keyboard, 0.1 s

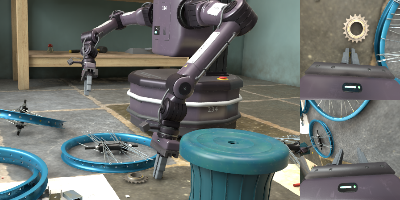R -280 293 1750, 6 84 -54, -31 53 79, 42. L 41 442 1117, -19 98 -8, -39 0 92, 7. Camera 456, 1 18 98, 100 -4 0

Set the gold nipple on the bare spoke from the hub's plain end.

L> r16 x3
